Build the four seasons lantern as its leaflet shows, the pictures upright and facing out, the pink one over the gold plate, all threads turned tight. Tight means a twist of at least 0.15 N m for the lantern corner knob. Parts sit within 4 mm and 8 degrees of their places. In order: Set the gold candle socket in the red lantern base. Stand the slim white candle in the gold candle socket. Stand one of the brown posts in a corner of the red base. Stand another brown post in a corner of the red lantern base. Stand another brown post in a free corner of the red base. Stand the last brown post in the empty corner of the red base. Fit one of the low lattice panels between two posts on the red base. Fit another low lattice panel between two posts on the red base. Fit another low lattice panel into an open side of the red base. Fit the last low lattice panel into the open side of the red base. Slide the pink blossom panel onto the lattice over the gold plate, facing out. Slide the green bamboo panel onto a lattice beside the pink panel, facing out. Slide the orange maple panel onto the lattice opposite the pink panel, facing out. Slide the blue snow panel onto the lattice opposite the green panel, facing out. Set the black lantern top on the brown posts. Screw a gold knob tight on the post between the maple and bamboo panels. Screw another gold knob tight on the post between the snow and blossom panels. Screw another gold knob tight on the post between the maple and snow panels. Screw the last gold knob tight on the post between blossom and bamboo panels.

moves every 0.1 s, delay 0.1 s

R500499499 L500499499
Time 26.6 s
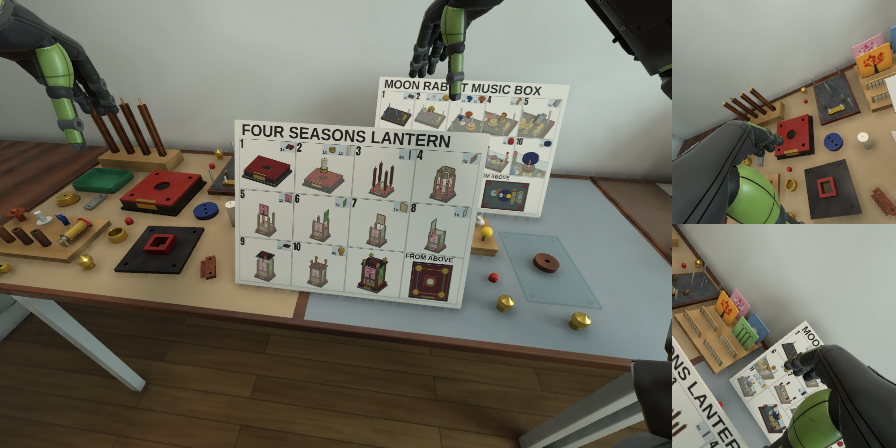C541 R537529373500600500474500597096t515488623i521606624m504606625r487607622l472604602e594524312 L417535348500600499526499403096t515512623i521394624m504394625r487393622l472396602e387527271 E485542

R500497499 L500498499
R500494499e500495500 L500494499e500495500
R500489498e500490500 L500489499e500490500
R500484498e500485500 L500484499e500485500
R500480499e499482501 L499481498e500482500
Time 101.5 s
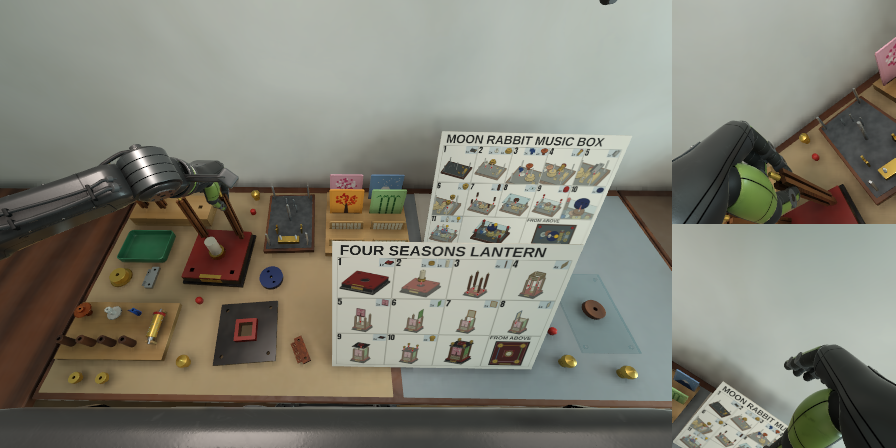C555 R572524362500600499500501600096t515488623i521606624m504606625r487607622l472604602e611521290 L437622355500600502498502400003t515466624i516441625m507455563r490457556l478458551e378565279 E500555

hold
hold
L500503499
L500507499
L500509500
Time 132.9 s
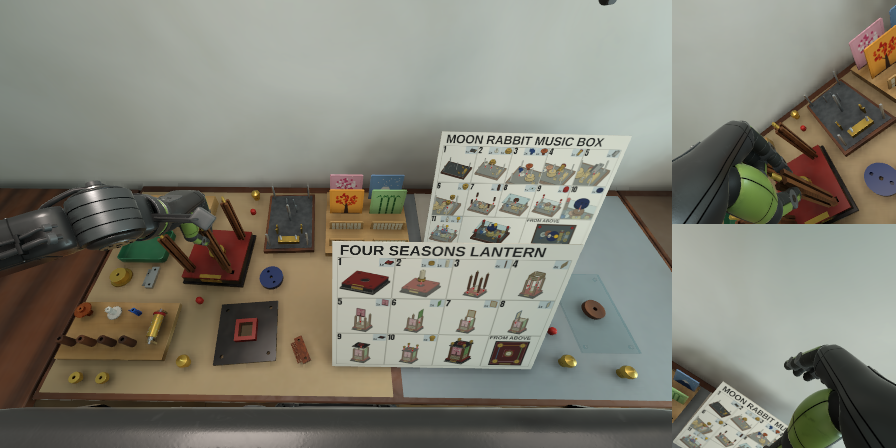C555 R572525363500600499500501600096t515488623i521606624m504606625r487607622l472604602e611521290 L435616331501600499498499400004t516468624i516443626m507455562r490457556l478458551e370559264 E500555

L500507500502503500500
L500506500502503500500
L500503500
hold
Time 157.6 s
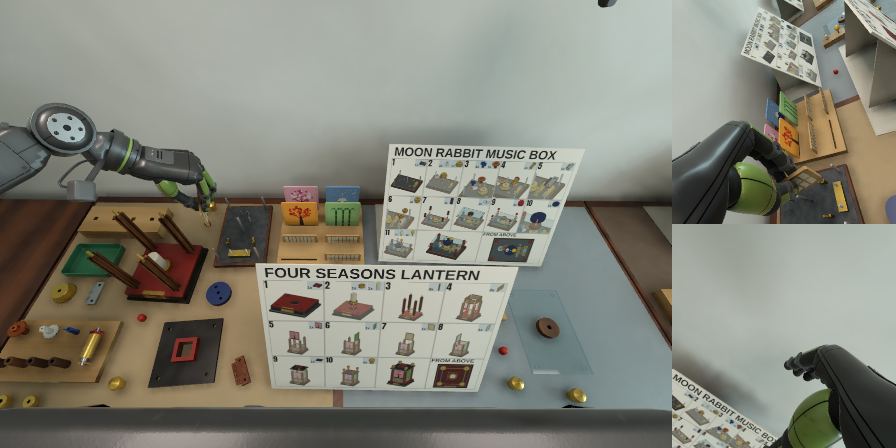C555 R572525362500600499500501600096t515488623i521606624m504606625r487607622l472604602e611521289 L431608343504600501407504464000t515460625i524446626m507446626r490457556l478458551e373557271 E500555

L481492500501482499500
L481492500501483499500
L481492500500483500500
L481492500500482500500
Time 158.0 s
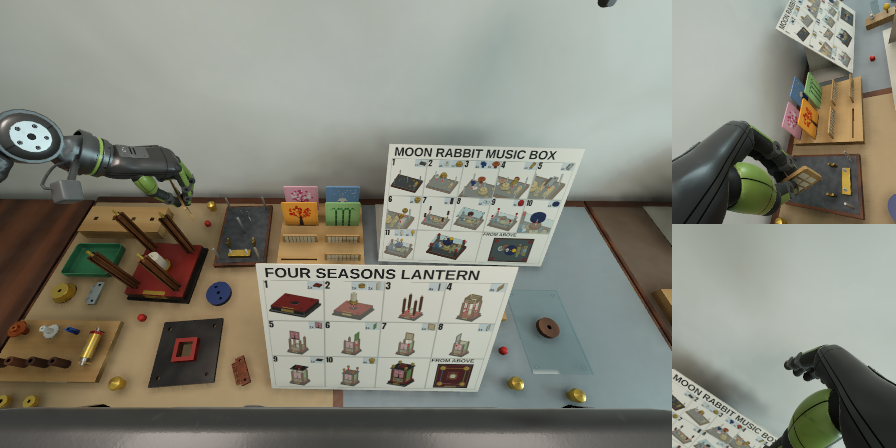C555 R572525363500600499500501600096t515488623i521606624m504606625r487607622l472604602e611521290 L421605344504600503422505438000t515460625i524446626m507446626r490457556l478458551e369553262 E500555

L481492500500482500500
L481492500500482500500
L481492500500482500500
L481492500501483500500
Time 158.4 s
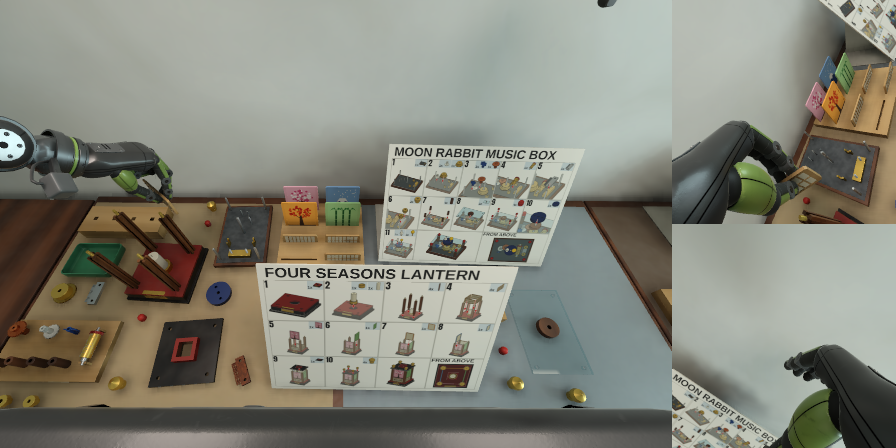C555 R572525363500600499500501600096t515488623i521606624m504606625r487607622l472604602e611521290 L413602344503600503441505419000t515460625i524446626m507446626r490457556l478458551e367551255 E500555

L480493500501483500500
L480495500500482500500t502484494i499507498
L481497500500482500500
L481499501500482500500
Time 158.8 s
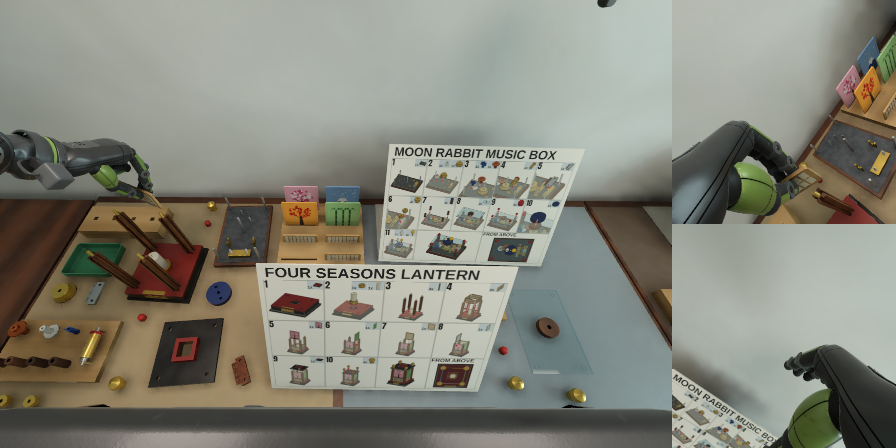C555 R572525363500600499500501600096t515488623i521606624m504606625r487607622l472604602e611521290 L404600345502600505464505407000t516460625i525446626m507446626r490457556l478458551e366549250 E500555

L482503500500482500500
L486510500500482500500
L491514499500483501500
L496510499500489501500
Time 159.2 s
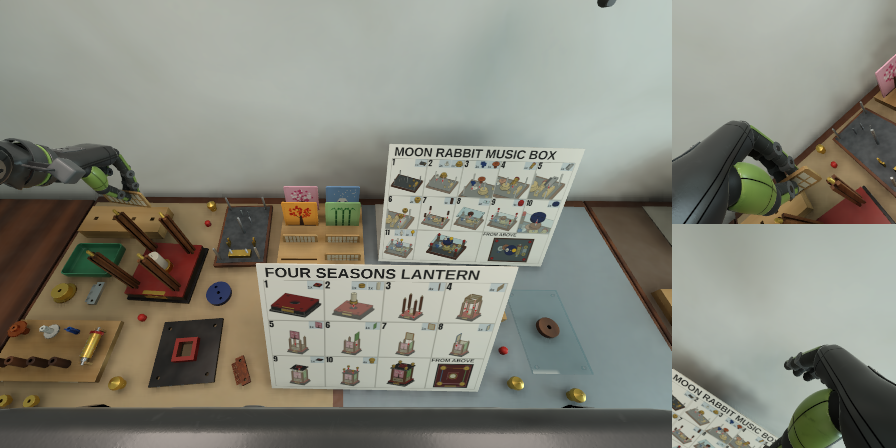C555 R572525363500600499500501600096t515488623i521606624m504606625r487607622l472604602e611521290 L398604345500600505490505401000t516460625i525446626m507446626r490457556l478458551e366549249 E500555

hold
hold
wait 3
L502498499
hold
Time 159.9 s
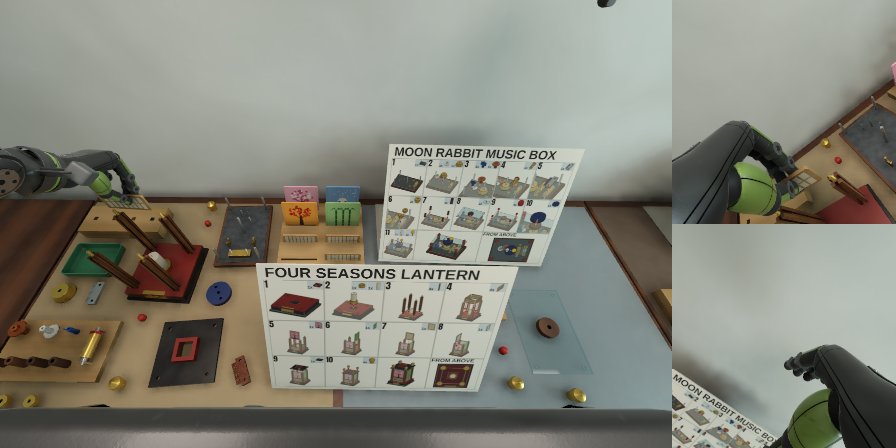C555 R572525363500600499500501600096t515488623i521606624m504606625r487607622l472604602e611521290 L397605345500600505493505400000t516460625i525446626m507446626r490457556l478458551e366549249 E500555

hold
hold
L502503499
L502508500
L502513499
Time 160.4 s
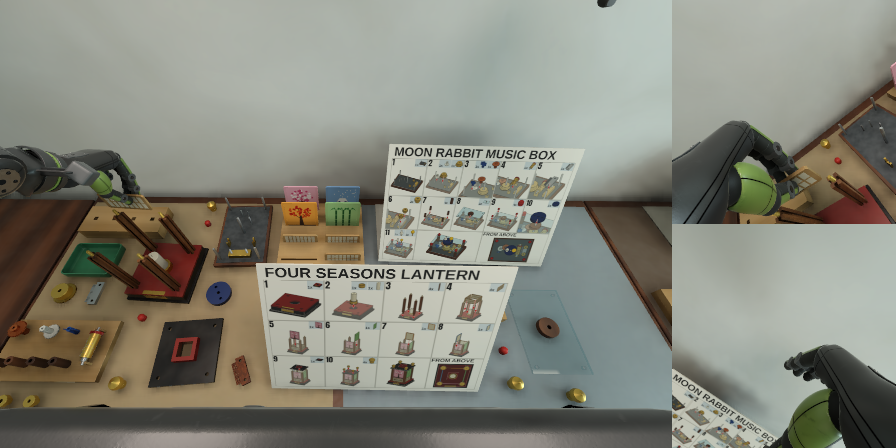C555 R572525363500600499500501600096t515488623i521606624m504606625r487607622l472604602e611521290 L398606345500600505493505400000t516460625i525446626m507446626r490457556l478458551e366550250 E500555

L501514499
L501510499
hold
hold
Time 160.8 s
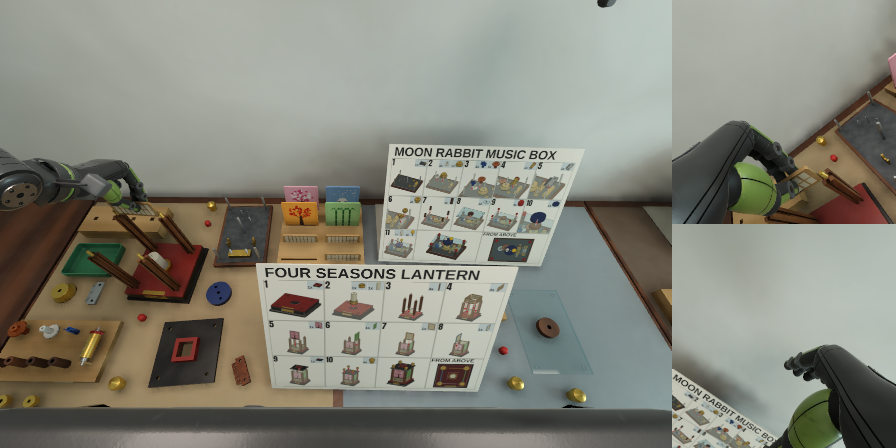C555 R572525363500600499500501600096t515488623i521606624m504606625r487607622l472604602e611521290 L398612345500600505493505400000t516460625i525446626m507446626r490457556l478458551e366550250 E500555

hold
hold
L500500499
L500504499
L501508499500501499500
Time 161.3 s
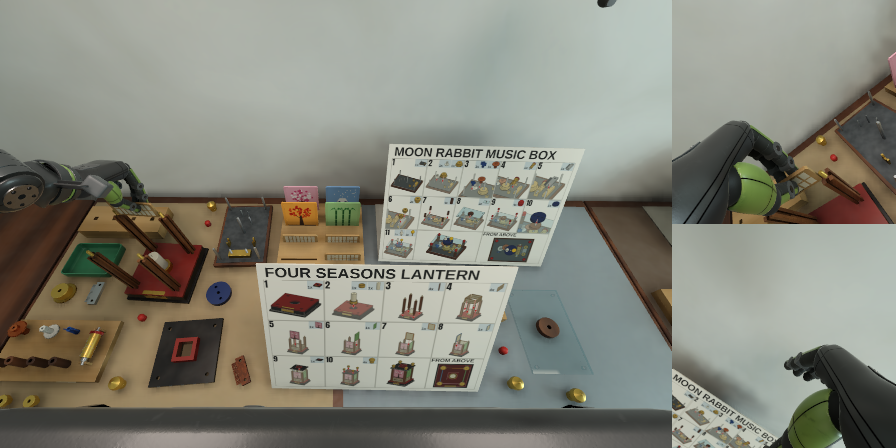C555 R572525363500600499500501600096t515488623i521606624m504606625r487607622l472604602e611521290 L398612345500600505493505400000t516460625i525446626m507446626r490457556l478458551e366550250 E500555

L501506499t503484494
L500502499500500500500
hold
hold
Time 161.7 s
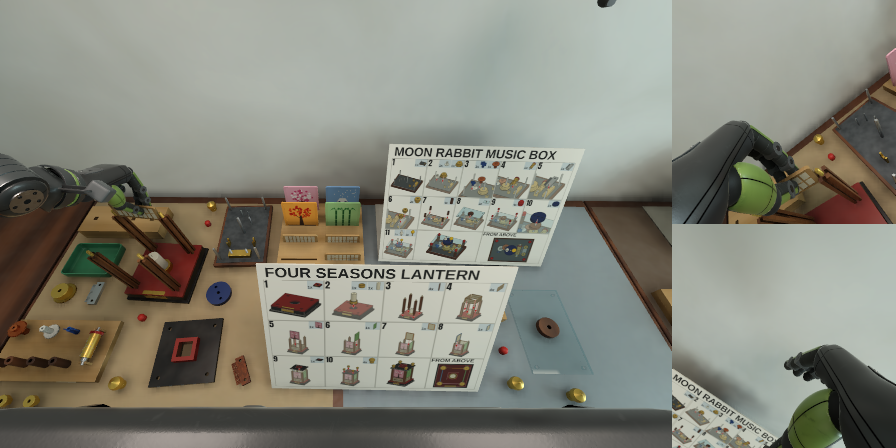C555 R572525363500600499500501600096t515488623i521606624m504606625r487607622l472604602e611521290 L398614345500600505493505400000t516460625i525446626m507446625r490457556l478458551e366551251 E500555

L501493499
L501486499
L500483499
L500485499
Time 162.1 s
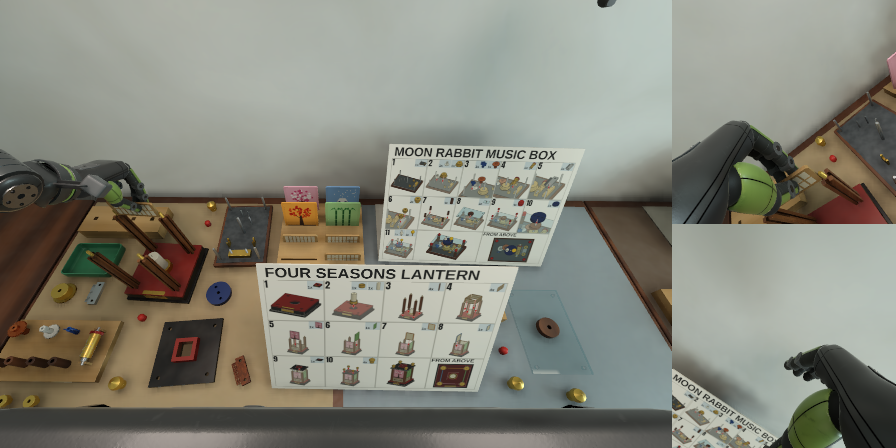C555 R572525363500600499500501600096t515488623i521606624m504606625r487607622l472604602e611521290 L398611345500600505493505400000t516460625i525446626m507446626r490457556l478458551e366550250 E500555

L501490499
Li497508497
hold
hold
